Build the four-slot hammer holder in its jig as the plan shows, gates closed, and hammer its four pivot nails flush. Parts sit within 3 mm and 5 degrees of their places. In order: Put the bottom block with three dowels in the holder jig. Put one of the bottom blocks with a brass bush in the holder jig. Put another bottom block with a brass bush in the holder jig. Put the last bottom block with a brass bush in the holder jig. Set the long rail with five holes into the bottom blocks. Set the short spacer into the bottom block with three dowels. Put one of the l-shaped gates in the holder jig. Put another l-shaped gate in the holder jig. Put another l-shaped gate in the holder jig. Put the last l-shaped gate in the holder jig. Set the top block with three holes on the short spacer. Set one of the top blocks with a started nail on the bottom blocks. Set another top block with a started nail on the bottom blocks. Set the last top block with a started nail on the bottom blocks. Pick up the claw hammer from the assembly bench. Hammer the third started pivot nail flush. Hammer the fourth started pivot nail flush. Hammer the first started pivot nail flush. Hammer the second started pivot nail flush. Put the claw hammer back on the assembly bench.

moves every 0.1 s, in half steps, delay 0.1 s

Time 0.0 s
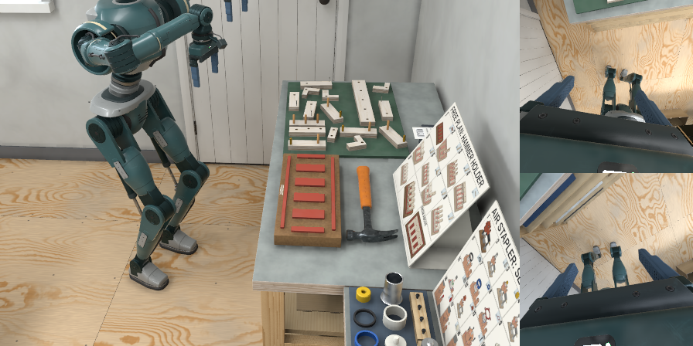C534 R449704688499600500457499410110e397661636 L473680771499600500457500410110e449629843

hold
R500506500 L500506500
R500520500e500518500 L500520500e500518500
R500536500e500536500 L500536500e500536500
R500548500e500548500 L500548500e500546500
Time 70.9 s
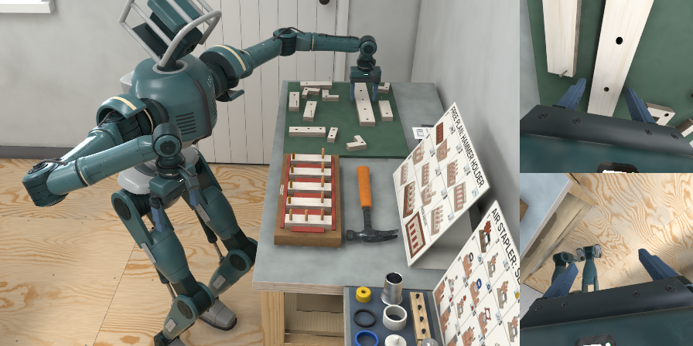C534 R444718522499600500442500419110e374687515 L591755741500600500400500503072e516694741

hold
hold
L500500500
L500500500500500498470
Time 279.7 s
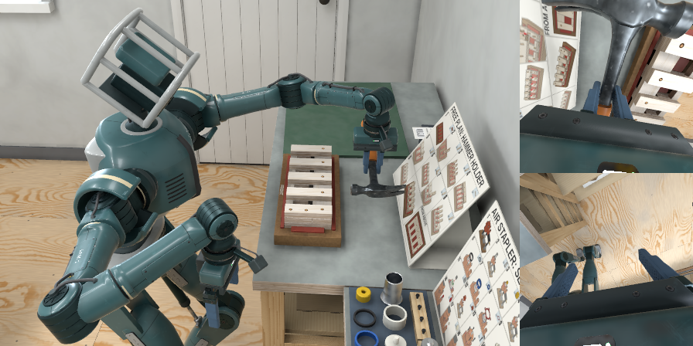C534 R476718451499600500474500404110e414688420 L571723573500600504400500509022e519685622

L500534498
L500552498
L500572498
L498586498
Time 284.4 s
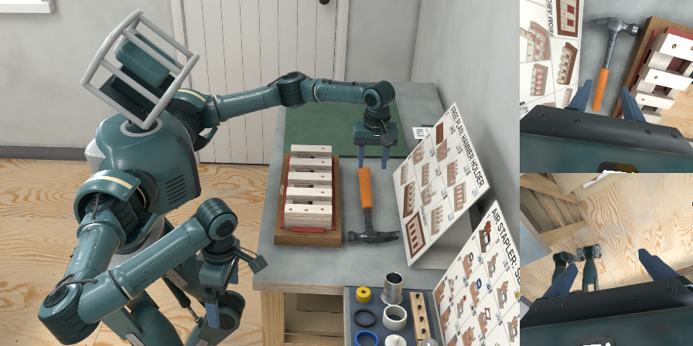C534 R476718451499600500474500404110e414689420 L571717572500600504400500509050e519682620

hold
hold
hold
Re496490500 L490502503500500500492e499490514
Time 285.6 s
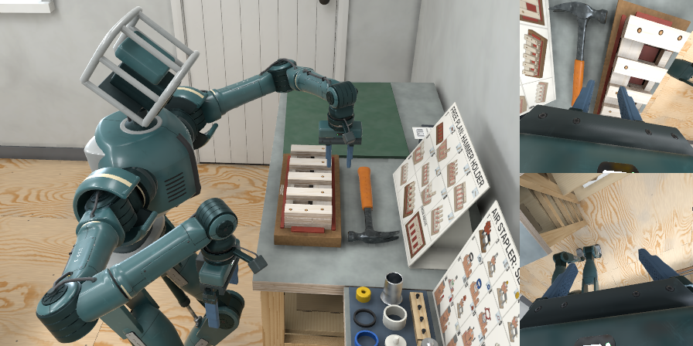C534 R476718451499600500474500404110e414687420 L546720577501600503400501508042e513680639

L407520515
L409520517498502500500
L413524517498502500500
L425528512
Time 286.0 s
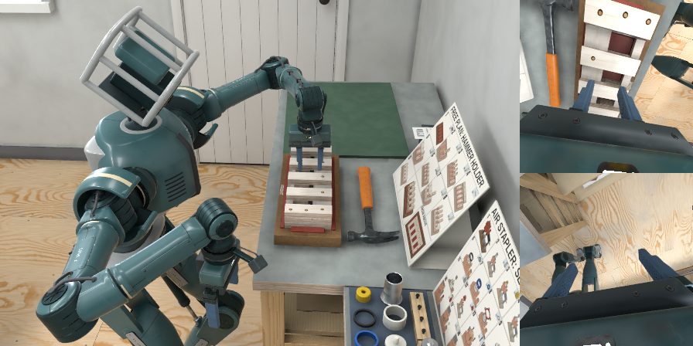C534 R476718451499600500474500404110e414687420 L524725581501600501400501509042e507683652

L440530509498500502500
L464528506
L482522503
L494512500
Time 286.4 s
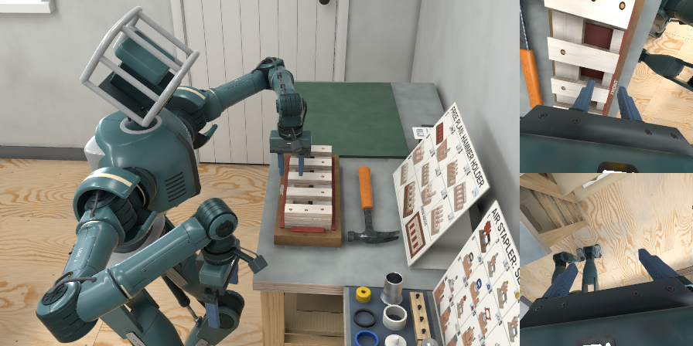C534 R476718451499600500474500404110e414687420 L516731583500600500400500509042e504685656

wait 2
L500500500
L500502500
L502510500
L502520500
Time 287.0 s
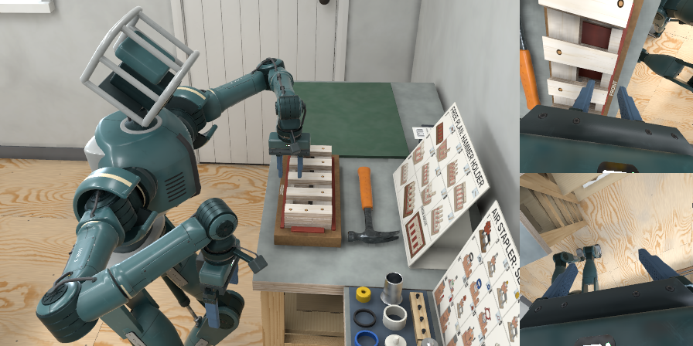C534 R476718451499600500474500404110e414687420 L515732583500600500400500509042e504686656

L502532500e498506504
L500540498
L500544498
L500544500498500500500
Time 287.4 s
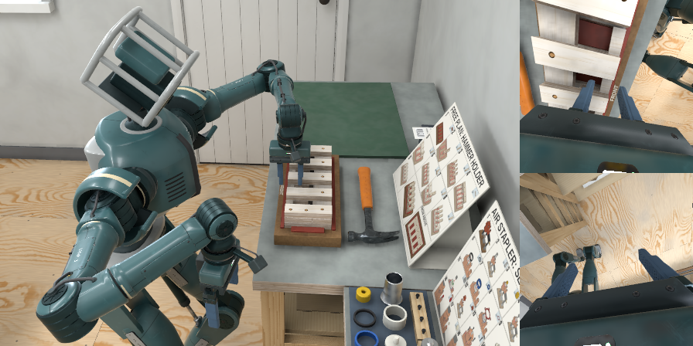C534 R476718451499600500474500404110e414687420 L515739582500600500400500509042e504688656

L502536500
L500526500
L500512500
L500504500
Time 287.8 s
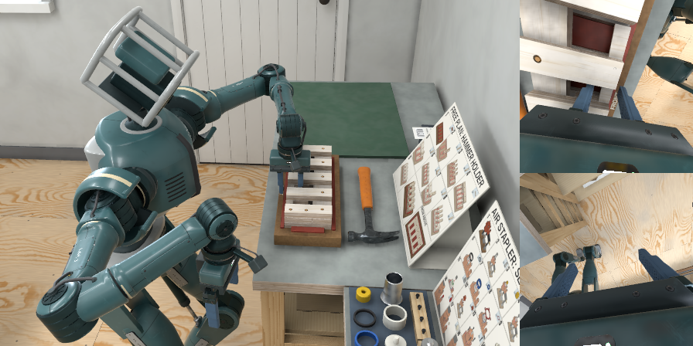C534 R476718451499600500474500404110e414687420 L515746582500600499400500509042e504691657

hold
L500500500500500500497
L500500500500500500496
hold
L500500500500500500497
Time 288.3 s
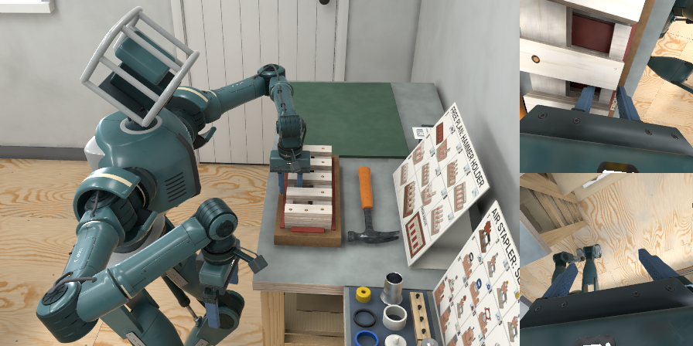C534 R476718451499600500474500404110e414687420 L515746582500600499400500509038e504691657

hold
L500500500500500500497
hold
L500500500500500500497
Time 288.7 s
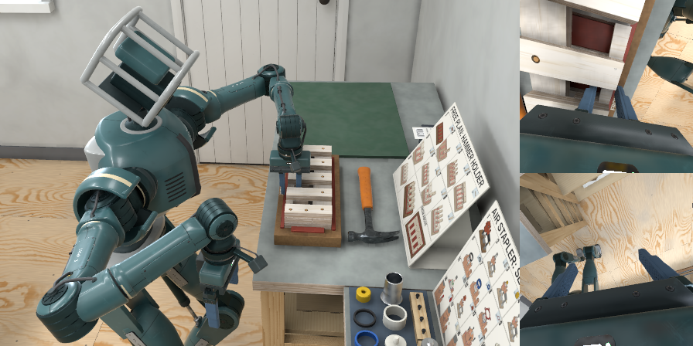C534 R476718451499600500474500404110e414687420 L515746582500600499400500509032e504691657

hold
L500500500500500500497
hold
L500500500500500500497
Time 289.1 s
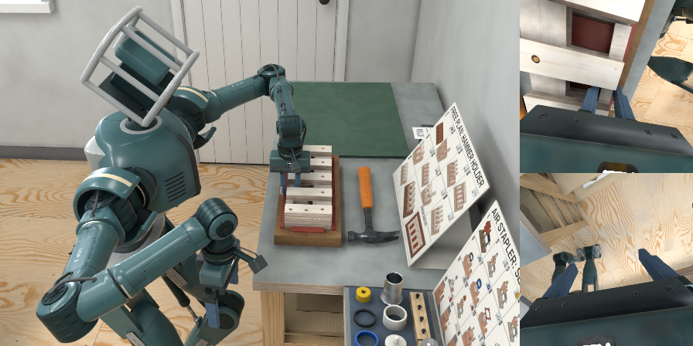C534 R476718451499600500474500404110e414687420 L515746582500600499400500509026e504691657

hold
L500500500500500500497
hold
L500500500500500500497
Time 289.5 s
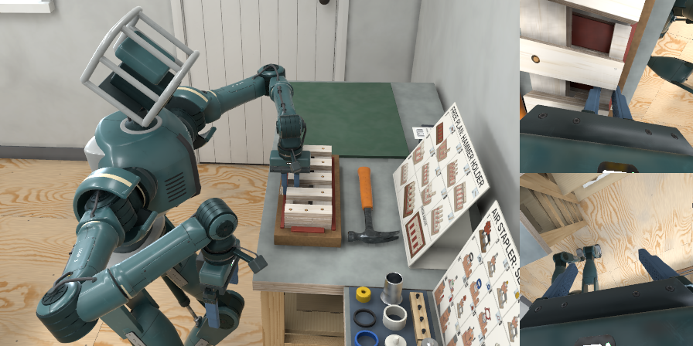C534 R476718451499600500474500404110e414687420 L515746582500600499400500509020e504691657

hold
hold
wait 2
L500500500500500500513
hold
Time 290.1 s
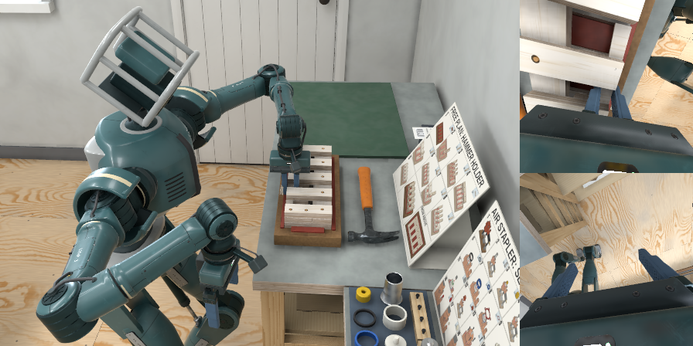C534 R476718451499600500474500404110e414687420 L515746582500600499400500509019e504691657

hold
hold
L500494500
L500486500
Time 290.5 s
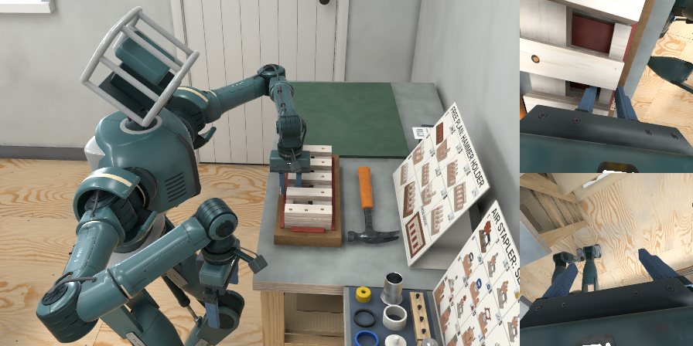C534 R476718451499600500474500404110e414687420 L515746582500600499400500509032e504691657

L500470500
L500454500
L500444498
L500440500
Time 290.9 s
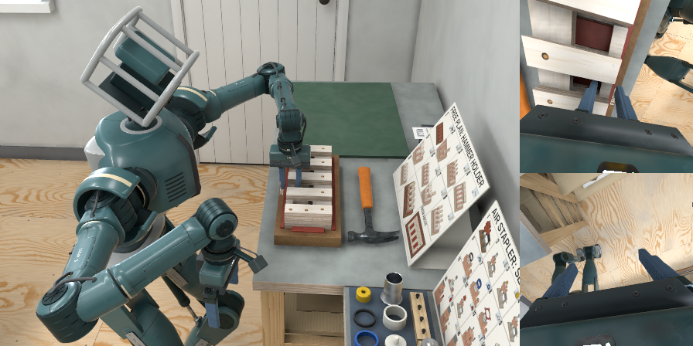C534 R476718451499600500474500404110e414687420 L515740582500600499400500509032e504689656

L500448500
L498464500
L498480500
L500492500
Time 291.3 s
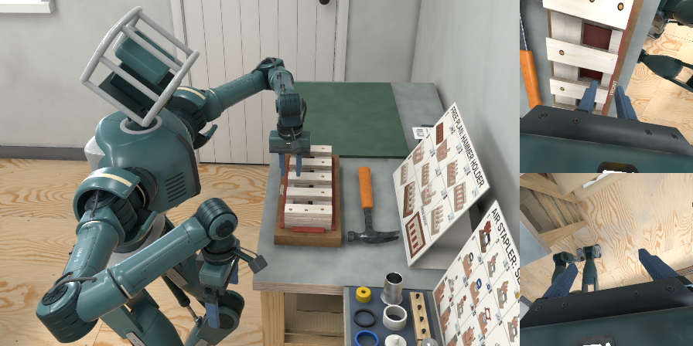C534 R476718451499600500474500404110e414687420 L515729582500600499400500509032e504685656

hold
hold
L500492500500500500518e498488500
L500480500
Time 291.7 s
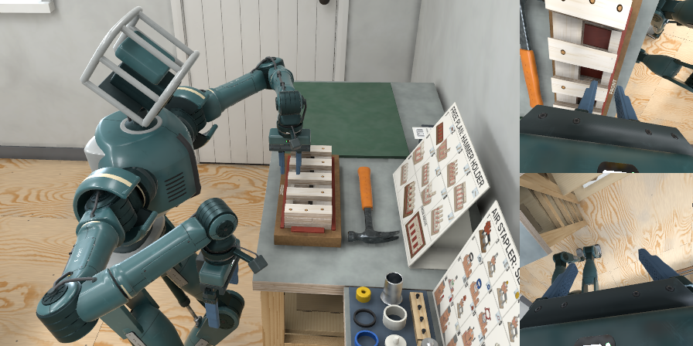C534 R476718451499600500474500404110e414687420 L515728582500600499400500509032e504685656

L500464500
L500450500
L500442500
L500442500
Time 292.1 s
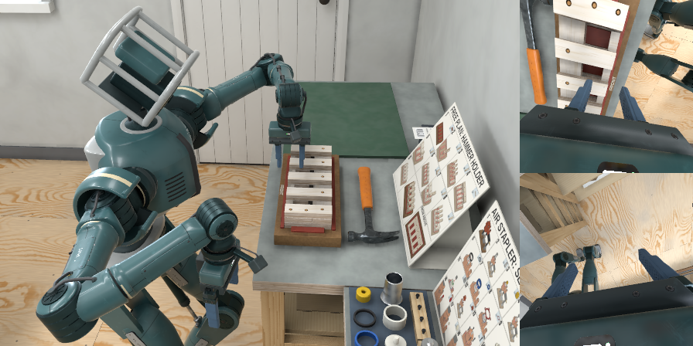C534 R476718451499600500474500404110e414687420 L515721582500600499400500509050e504681655

L498456500
L498474500502498500500
L500488500
L500496500500500500500
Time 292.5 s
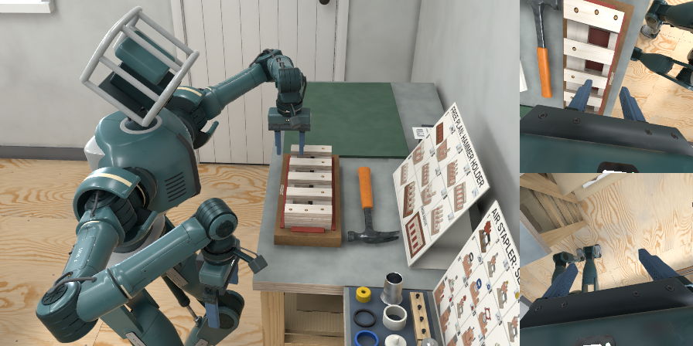C534 R476718451499600500474500404110e414687420 L515712582500600500400500509050e505677653

L500500500
hold
hold
hold
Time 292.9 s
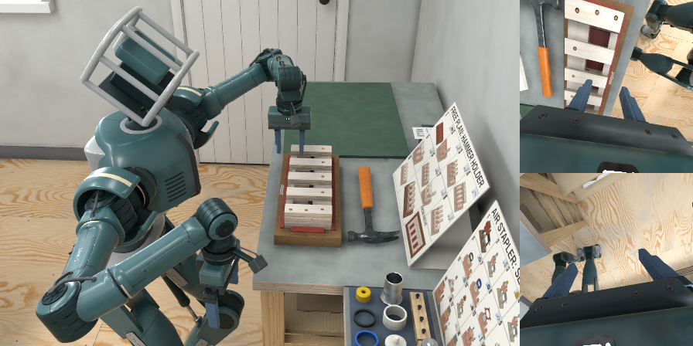C534 R476718451499600500474500404110e414687420 L515711582500600499400500509050e505677653

hold
hold
hold
hold
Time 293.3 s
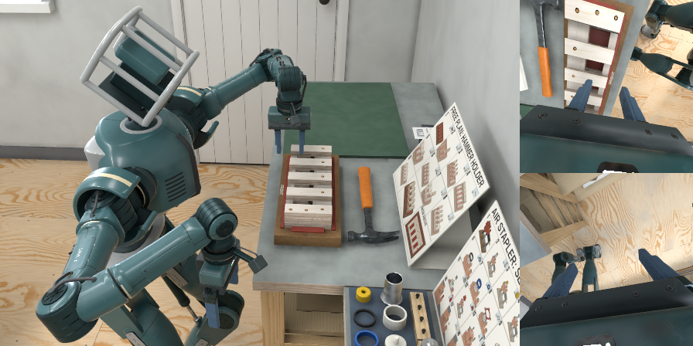C534 R476718451499600500474500404110e414687420 L515711582500600499400500509050e505677653

hold
hold
hold
hold
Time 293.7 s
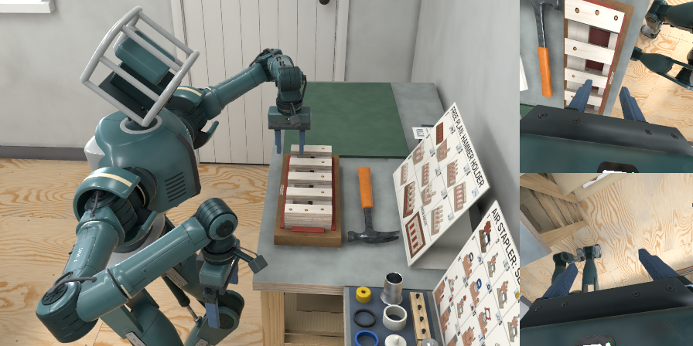C534 R476718451499600500474500404110e414687420 L515711582500600499400500509050e505677653

done
